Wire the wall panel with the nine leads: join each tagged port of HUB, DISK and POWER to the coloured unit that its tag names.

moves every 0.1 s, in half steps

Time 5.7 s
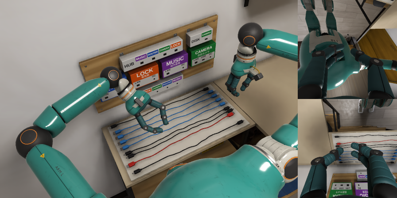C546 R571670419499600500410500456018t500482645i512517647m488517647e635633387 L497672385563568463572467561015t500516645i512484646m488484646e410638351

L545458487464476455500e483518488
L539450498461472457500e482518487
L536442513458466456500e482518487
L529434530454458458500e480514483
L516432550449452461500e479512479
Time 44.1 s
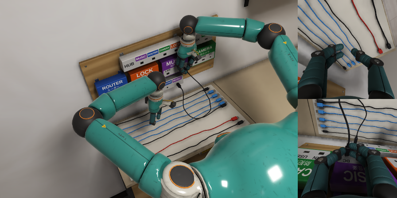C546 R526685474495599509418501443006t500488645i512512647m488511647e601636449 L489714426489599505471501404018t500518645i512483646m488483646e442645372

R495498522504504503500t500524487i500481491m500480490
R496498524t500525486i500480490m500479489
hold
R496498515
R498500505500500500500
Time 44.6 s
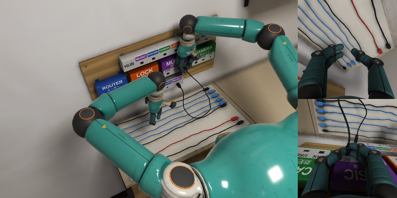C546 R526685475495599510418501443005t500489645i512512646m488511647e601636449 L489714426489599505471501404018t500518645i512483646m488483646e442645372

R500500496499498498500
R499500494499498498500
Rt500522488i500481492m500480491
R500500496t500518491i500485494m500483493
Rt500521489i500483492m500481491
Rt500523487i500481491m500479490
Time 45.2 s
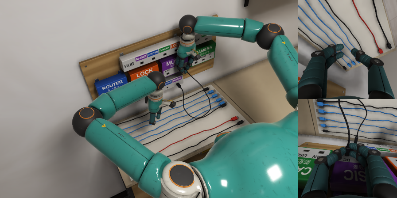C546 R526685475496599509418502442005t500489645i512512646m488511647e601636449 L489714427489599504471501404018t500518645i512483646m488483646e442645372

Rt500524486i500480490
hold
Ri500480491 L499500498500498500500
R498500496t500518490i500485493m500484492 L489504492500492500500
R499500498t500505497i500496498m500495497 L476508483500484500500
R499498498t500495500i500504500m500504499 L462512472502474499500e477496467
R500496500t500493501i500506500m500506500 L454514467502466499500
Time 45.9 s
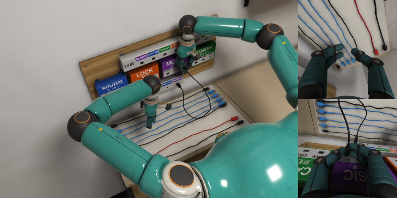C546 R526686475496600509418502442008t500487645i512513646m488512646e600636449 L484716423489599504483502401018t500518645i512483646m488483646e439645368

R503486492t500493501m500506500 L449514465502464499500
R509476482 L448516468502462499500
R523472462500502500500t500499500m500501500e530476496 L446518469502462499500
R538472446498508501500e547474497 L447516470502462499500
R552480447496518502500i500499500e559480497 L445516471502462499500
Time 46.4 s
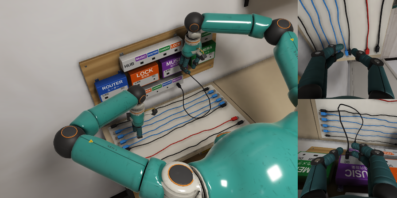C546 R532679466495599509416501446019t500481645i512518646m488517646e607632448 L468720414489599501522504402018t500518645i512483646m488483646e432645355

R560496463494528501500t500501500 L446518473502464499500
R560502477494534501500 L455514478502470499500
R559506484495538503500 L466508486500480500500
R557508489495538503500 L483504493
R557510494495538503500 L495500498500498500500
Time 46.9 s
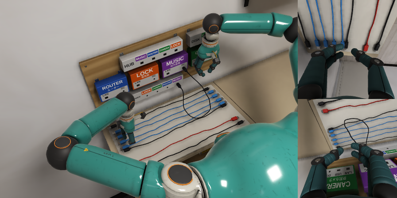C546 R547680461496600506404497472018t500482645i512517646m488517646e623631447 L459723410489599500540504409018t500518645i512483646m488483646e429646347

R557514498493538504500
R556518501493538504500
R553522503495538503500e549502487
R550528506494536501500
R545536509495536503500
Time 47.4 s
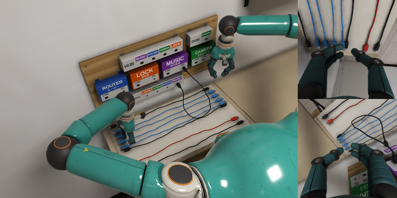C546 R562686461494600502401494511018t500482645i512517646m488517646e638632444 L459723410490599500540504409018t500518645i512483646m488483646e429646346

R540544509495538503500 L500502500
R533546508495538503500
R527550509495538503500
R520554508495538503500
R514556506495538503500
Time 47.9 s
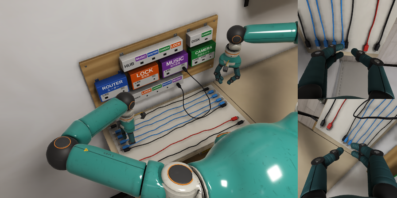C546 R570698463492600499410493543018t500482645i512517646m488517646e647637442 L459723410490599500540504409018t500518645i512483646m488483646e429646347

R512558505495536503500
R508560503495536503500e509516500
R504558503496538502500e501510502
R501558502496538502500e502516504
R500560500496538504500e502520504
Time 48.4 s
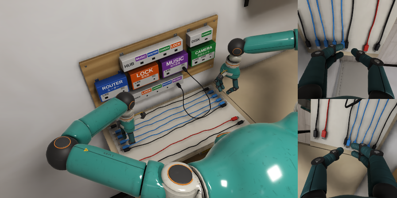C546 R571714464489599498431494572018t500482645i512517646m488517646e648642442 L459723410489599500540504409018t500518645i512483646m488483646e429646347

R500562500495538503500
R498556501497534504500
R499560498496528502500
R499540498498518501500
R500516500
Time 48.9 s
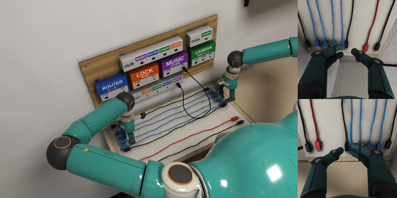C546 R571729464486599497454496588018t500482645i512517646m488517646e647648444 L459723410490599500540504409018t500518645i512483646m488483646e429646347

R500504500
hold
hold
hold
R487508487504500494500 L510518502501504497500
R475516472507500487500 L520536504503506492500
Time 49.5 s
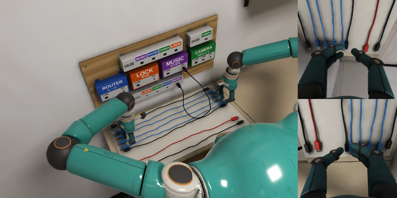C546 R571730464487599498454496589018t500482645i512517646m488517646e646649445 L460723410490599500540504408018t500518645i512483646m488483646e429647347

R470524470510500484500 L524552504504510489500
R474526475508500485500 L527556505505510488500e499522507
R485528483504500491500 L521550503503508492500
R496526493 L514538502503504496500
R502518495 L505530502502502499500
